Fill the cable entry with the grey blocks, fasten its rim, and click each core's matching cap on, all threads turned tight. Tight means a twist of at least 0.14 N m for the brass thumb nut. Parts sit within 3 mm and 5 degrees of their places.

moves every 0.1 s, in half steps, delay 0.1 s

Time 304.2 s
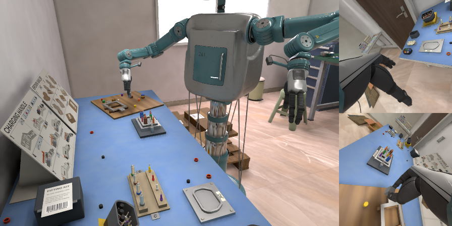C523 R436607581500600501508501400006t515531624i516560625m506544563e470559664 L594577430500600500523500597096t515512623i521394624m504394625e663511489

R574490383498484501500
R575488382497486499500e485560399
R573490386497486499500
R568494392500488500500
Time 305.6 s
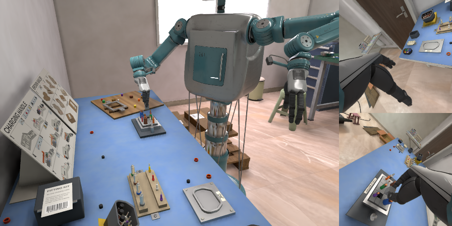C523 R465609538500600500526500404006t515531624i516560625m506544563e466577629 L594577430500600500523500597096t515512623i521394624m504394625e663512489

R504504502496504505500
R503516501
R500526500
R500534500501500502500
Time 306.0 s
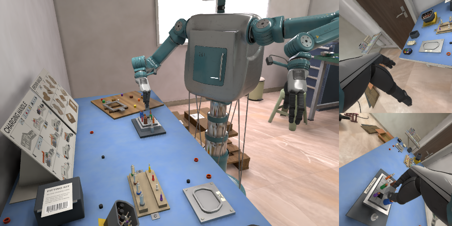C523 R465610538497600498525499403006t515531624i516560625m506544563e467578630 L594577430500600500523500597096t515512623i521394624m504394625e663512489

R500538500
R500536500
R501530502
R501518502
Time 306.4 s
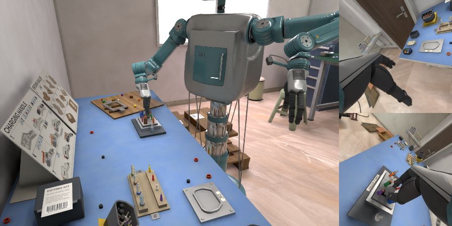C523 R465617538497600499525500403006t515531624i516560625m506544563e469580631 L594577430500600500523500597096t515512623i521394624m504394625e663512489

hold
hold
hold
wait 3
R499502498501500497500
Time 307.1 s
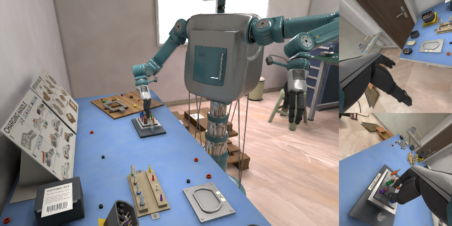C523 R465620538497600499525500403006t515531624i516560625m506544563e470580631 L594577430500600500523500597096t515512623i521394624m504394625e663512489

R498502497503500493500
R499502498501500494500
R500504500
R500506500
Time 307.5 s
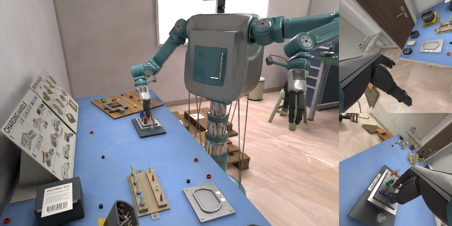C523 R465620537500600499525499403006t515531624i516560625m506544563e469580630 L594577430500600500523500597096t515512623i521394624m504394625e663512489

R500508500
R500510500
R500510500
hold
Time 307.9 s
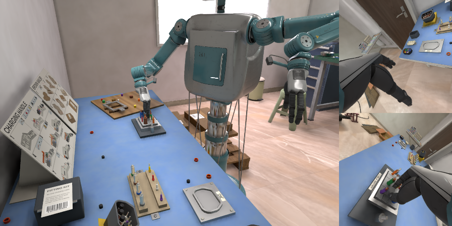C523 R465622537500600499525499403006t515531624i516560625m506544563e470581630 L594577430500600500523500597096t515512623i521394624m504394625e663512489

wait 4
R500500500t500505499i500496499
Rt500501500i500499500
Rt500499500i500501500
Rt500498500i500502500
R499500498t500498500i500502500
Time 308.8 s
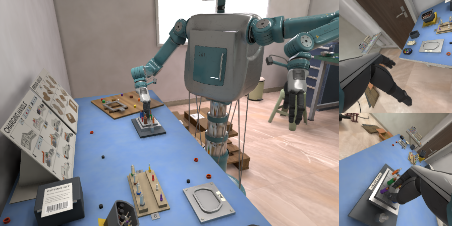C523 R465622537500600499525499403008t515530624i515561626m506544563e470581630 L594577430500600500523500597096t515512623i521394624m504394625e663512489

Rt500498500i500502500
Ri500503500m500500502
Rm500498504
Rm500499507
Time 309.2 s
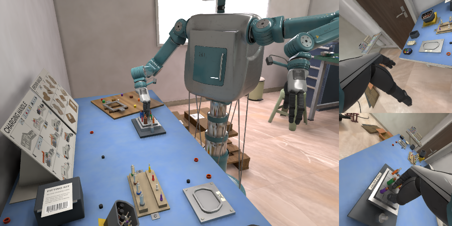C523 R465622537500600499525499403011t515528624i515564626m506544563e470581630 L594577430500600500523500597096t515512623i521394624m504394625e663512489

Rm500500504
Rm500500503
Rm500500502
Rm500500502
R500498500m500500502
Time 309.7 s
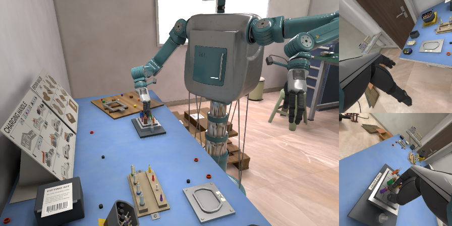C523 R465622537500600499525499403012t515527624i516566626m506543570e470581630 L594577430500600500523500597096t515512623i521394624m504394625e663512489

R500490500m500500502
R500480500m500500502
R500472500m500500502
R500470500
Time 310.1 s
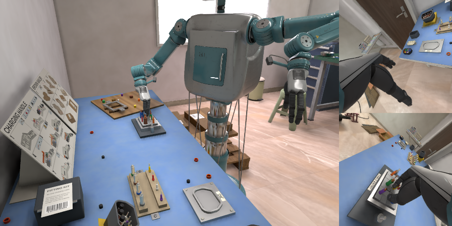C523 R465620537500600499525499403012t515527624i516566626m507543572e469580630 L594577430500600500523500597096t515512623i521394624m504394625e663512489

R500470500502500499500m500501502
R500470500
R500476500
hold
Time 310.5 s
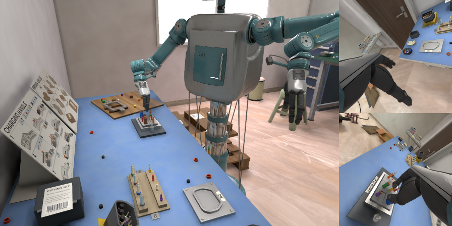C523 R465613537500600500525500403012t515527624i516566626m507543574e467579629 L594577430500600500523500597096t515512623i521394624m504394625e663512489

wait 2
Lm500501500
Li498500500m500515500
Li496500500m500547485
Li495500500m501556465
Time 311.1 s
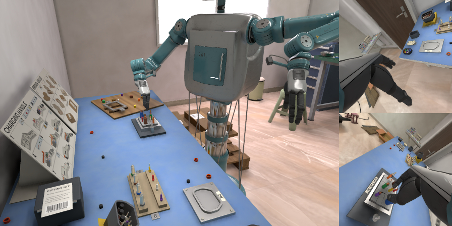C523 R465612537500600500525500403012t515527624i516566626m507543574e467578629 L594577430500600500523500597096t515512623i521394624m504397625e663512489

Lm502544453
Li498500500m502519463
hold
hold
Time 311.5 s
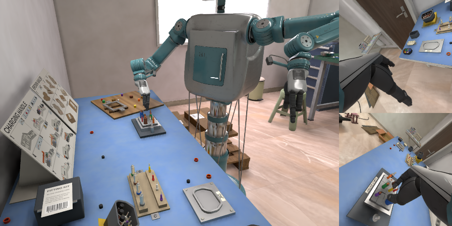C523 R465612537500600500525500403012t515527624i516566626m507543574e467578629 L594577430500600500523500597072t515512623i516396624m506455581e663512489

hold
R485486488501504497500t500495500i500505500 L476506511501500502500t500495501i499505501m500500499
R465474473502510492500t500492500i500508500 L449512524t500489501i499511501
R437478448501524490500 L421520536501502504500t500488501i500511501
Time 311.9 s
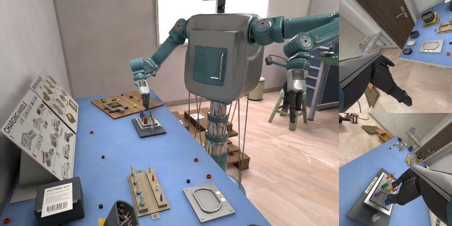C523 R464611537501600500524500403013t515527624i516566626m507543574e466578628 L592577431499600500523500597070t515511623i516396624m506456575e663513488

R415490430501540490500 L404526543501504504500t500487500i500512500
R403498423502550492500 L395528548501504504500t500488500i500513500
R400500422500554493500 L392528551t500487500i500513500
R403500423497552492500 L392526551502502503500t500486500i500513500
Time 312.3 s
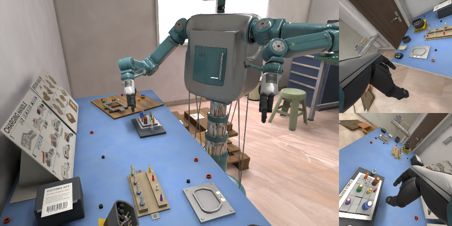C523 R448608523509600500498500400024t515520624i516574626m507544574e463576614 L573582440496600501525500597047t515496624i515412625m506456574e653525477

R406500428497546492500 L392526551502504503500t500493500i500503500
R425504442497532492500 L392528551501506504500t500491499i501509499m500500499e400570468
R447506461497518495500 L392528551501506504500t500501500i500502500m500501500
R472506480496508498500 L393526552501504504500t500498500i500504500
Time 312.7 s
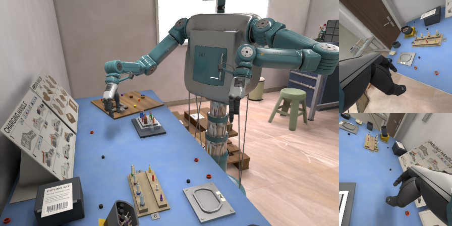C523 R429609508515599496467501406024t515520624i516574626m507544574e462570596 L550588451494600502527500596029t515484624i515422625m506456574e633543468

L393528552501504504500t500495500i500505500
L393528552501504504500t501480496i502519496m500500497
L393526552501504504500t500499500i500501500m500499500e392536512
L392526551501506504500i499495501
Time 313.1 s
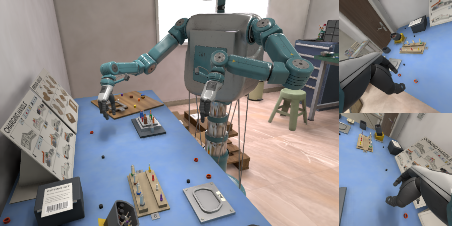C523 R426609506516598493464500407024t515520624i516574626m507544574e462568593 L527594462491600503530500595017t515477624i516431624m506457574e610556467

L392526551501506504500t499509502
L395528551502504503500
L395528551501504504500e403516538
L392526551502504506500e405508542
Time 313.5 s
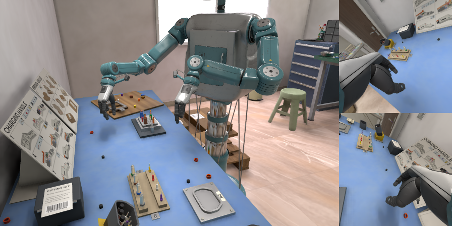C523 R426609506516598493464500407024t515520624i516574626m507544574e462568593 L503599472489599504533500594023t515480624i515427625m506456574e587562473

L392526551502504506500e408504549
L396526550
L403524546501502504500
L422524535502502506500
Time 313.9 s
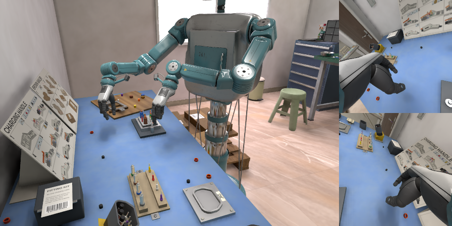C523 R426609506516598493464500407024t515520624i516574626m507544574e462568593 L480605483487599505535500593024t515480625i515427625m506456574e566563484

L446520524502502506500
L473512511
hold
L502502499
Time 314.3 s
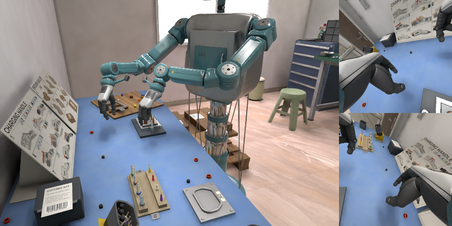C523 R426609506516598493464500407024t515520624i516574626m507544574e462568593 L468609489484599506537500593024t515480625i515427625m506456574e557562492

hold
hold
hold
B500498496
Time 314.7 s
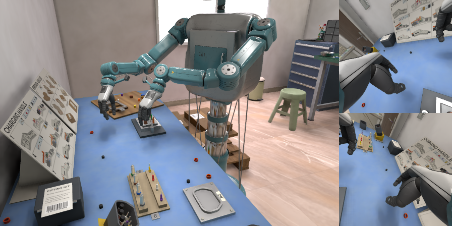C523 R426609506516598493464500407024t515520624i516574626m507544574e462568593 L468609489484598506537500593024t515480625i515427625m506456574e557563492

B499494486
B497487471
B495480457
B493475445
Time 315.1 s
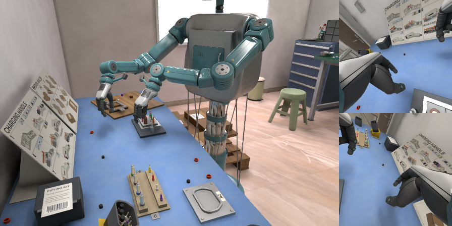C523 R419609517516598493458500409024t515520624i516574626m507544574e461568600 L460609498484598508542500591024t515480625i515427625m506456574e551563495

B492472437
B492470432
B492469430
B492470432
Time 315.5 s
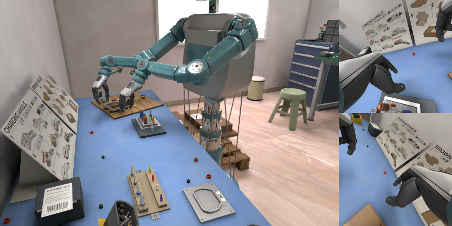C523 R403609560514598489441500419024t515520624i516574626m507544574e460568631 L439609533486598510560500580024t515480625i515427625m506456574e528563511

R500500500 B493472438
B494476448
B495482459
B497489473
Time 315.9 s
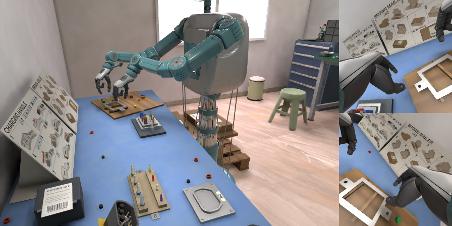C523 R395609601512598487427499431024t515520624i516574626m507544574e465568662 L425609568488599512573500568024t515480625i515427625m506456574e509563531

B499495488
hold
hold
hold
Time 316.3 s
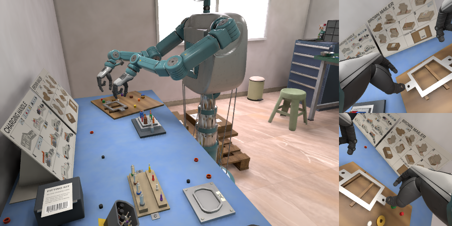C523 R394609609511598486425500434024t515520624i516574626m507544574e467568670 L424609575489598513575500566024t515480625i515427625m506456574e504563537

hold
hold
hold
hold
hold
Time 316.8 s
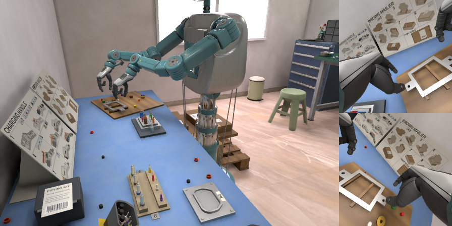C523 R394609609511598487425500434024t515520624i516574626m507544574e467568669 L424609575489598513575500566024t515480625i515427625m506456574e504563537

hold
R501516502 L500516500
R501536502500502500500 L499536503
R501552504 L501552504500502500500
R499558506 L501560504
